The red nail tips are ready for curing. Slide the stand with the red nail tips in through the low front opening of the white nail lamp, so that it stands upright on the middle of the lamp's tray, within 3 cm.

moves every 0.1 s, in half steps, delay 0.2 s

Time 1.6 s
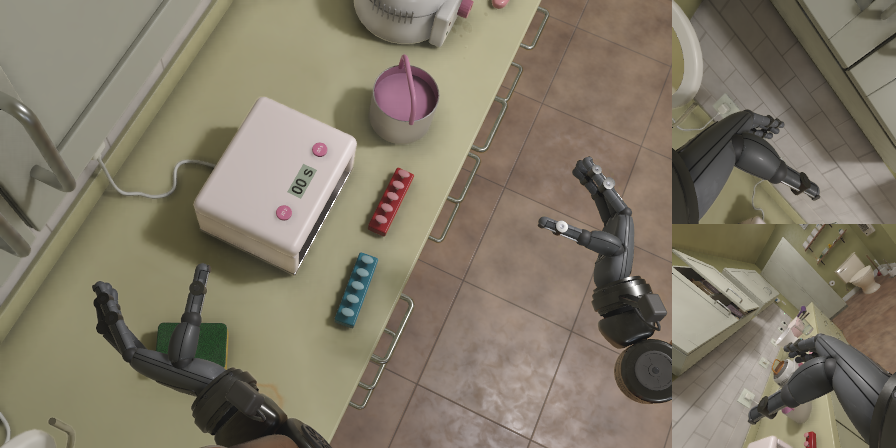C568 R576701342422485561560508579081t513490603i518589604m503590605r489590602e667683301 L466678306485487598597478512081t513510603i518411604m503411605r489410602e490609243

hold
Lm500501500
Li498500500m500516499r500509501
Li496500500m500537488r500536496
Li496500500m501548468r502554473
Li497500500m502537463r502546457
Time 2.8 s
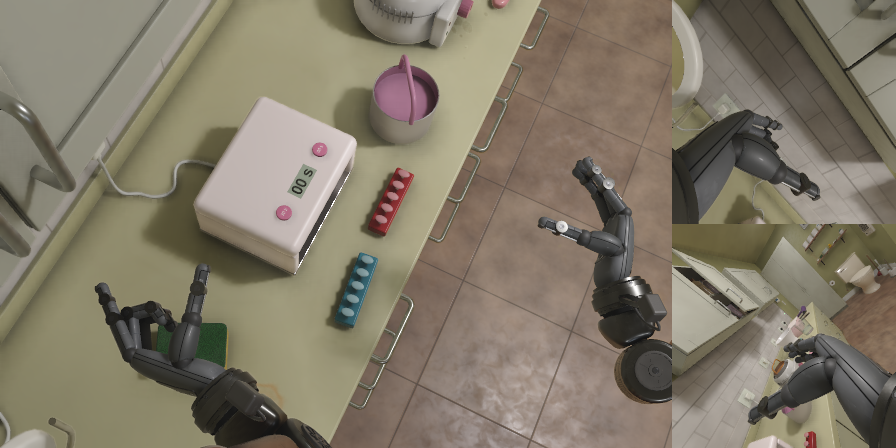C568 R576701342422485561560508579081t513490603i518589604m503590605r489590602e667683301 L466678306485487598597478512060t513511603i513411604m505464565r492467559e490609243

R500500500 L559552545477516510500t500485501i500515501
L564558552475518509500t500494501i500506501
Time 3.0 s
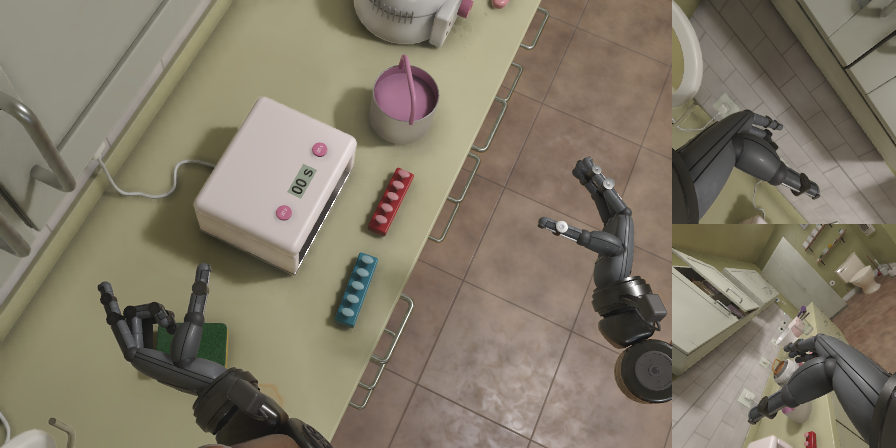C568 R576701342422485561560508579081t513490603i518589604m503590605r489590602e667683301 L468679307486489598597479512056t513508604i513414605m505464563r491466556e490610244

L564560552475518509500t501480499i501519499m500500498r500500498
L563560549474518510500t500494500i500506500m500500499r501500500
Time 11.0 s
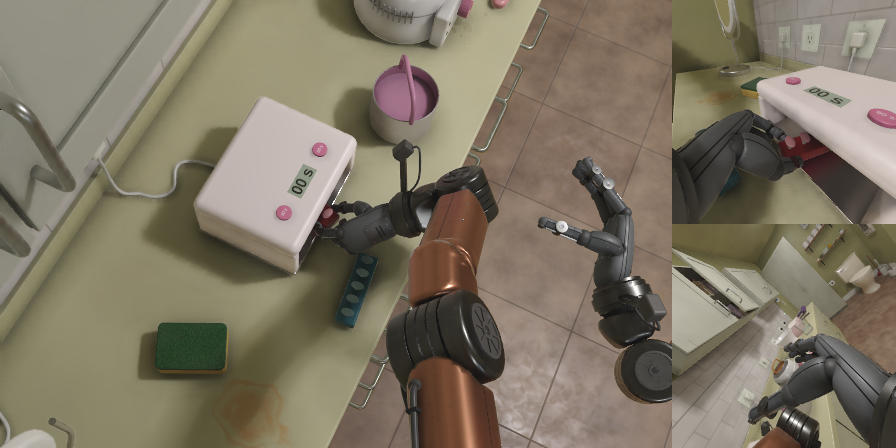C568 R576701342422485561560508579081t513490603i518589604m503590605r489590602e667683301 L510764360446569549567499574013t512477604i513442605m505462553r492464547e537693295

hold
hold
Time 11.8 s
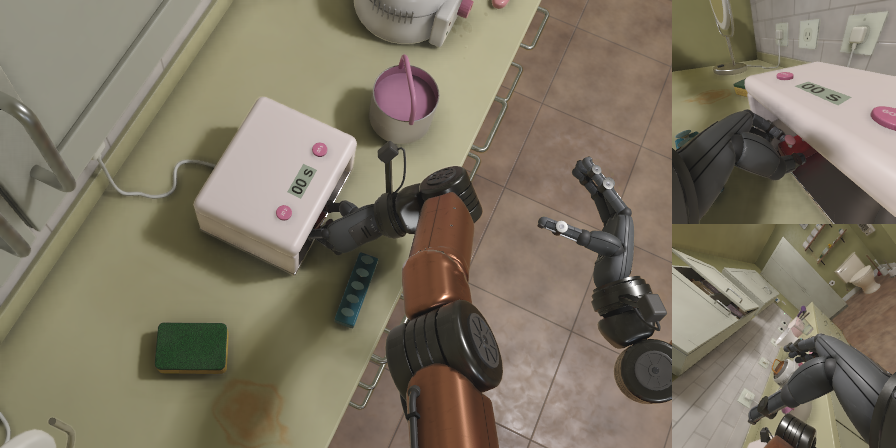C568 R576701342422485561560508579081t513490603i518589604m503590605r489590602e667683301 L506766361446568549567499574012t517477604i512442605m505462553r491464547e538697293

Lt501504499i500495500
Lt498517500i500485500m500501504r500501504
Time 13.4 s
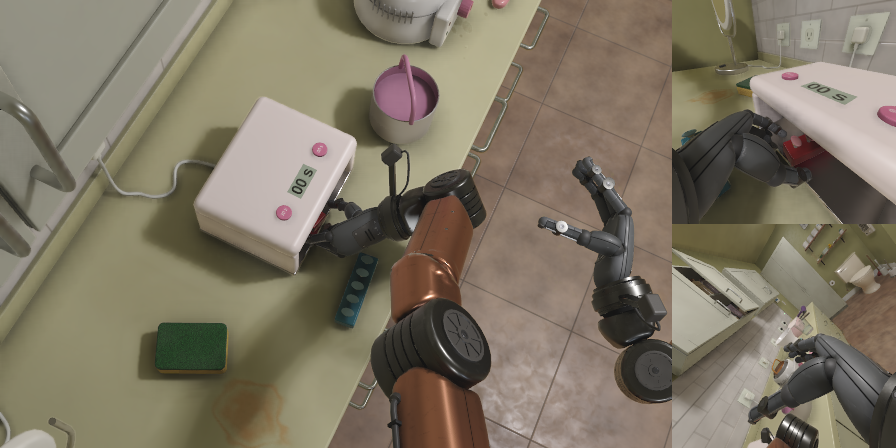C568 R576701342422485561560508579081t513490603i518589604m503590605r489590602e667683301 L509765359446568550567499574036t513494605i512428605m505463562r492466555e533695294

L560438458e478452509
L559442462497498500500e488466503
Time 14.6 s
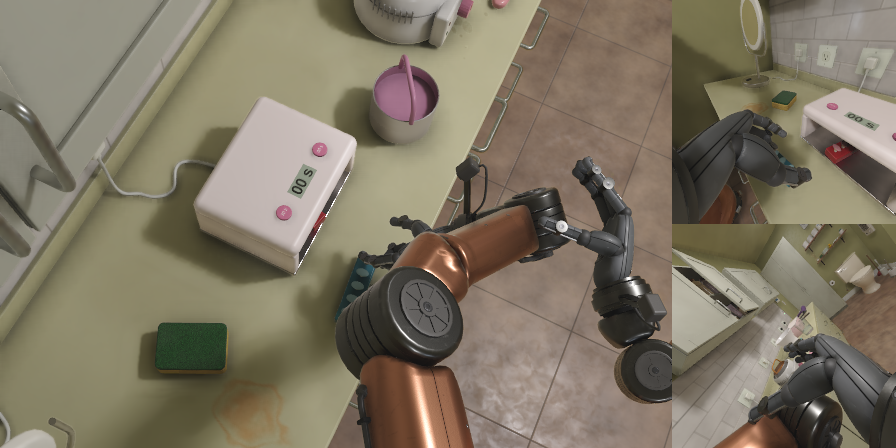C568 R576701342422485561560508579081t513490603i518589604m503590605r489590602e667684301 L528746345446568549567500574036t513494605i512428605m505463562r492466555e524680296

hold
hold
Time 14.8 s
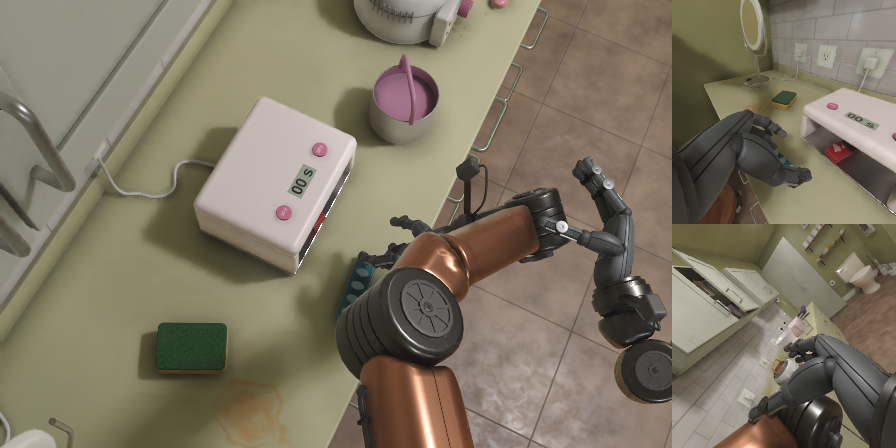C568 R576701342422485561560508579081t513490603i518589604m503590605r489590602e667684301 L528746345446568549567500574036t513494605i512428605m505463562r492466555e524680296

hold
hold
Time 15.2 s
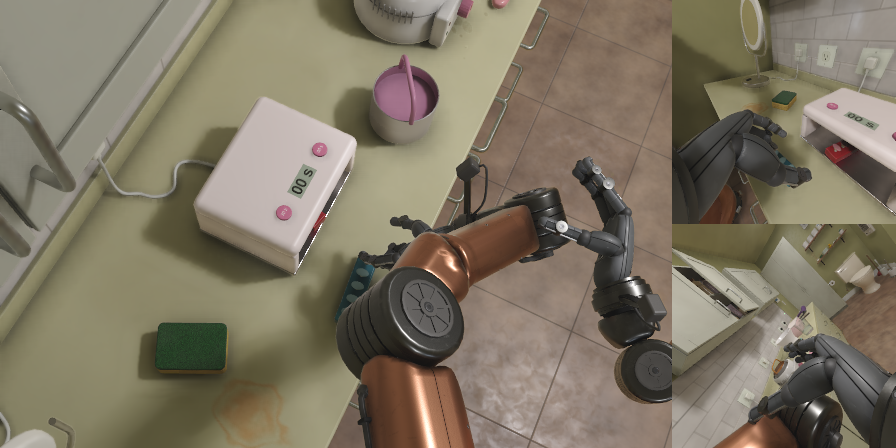C568 R576701342422485561560508579081t513490603i518589604m503590605r489590602e667684301 L528746345446568549567500574036t513494605i512428605m505463562r492466555e524680296

done
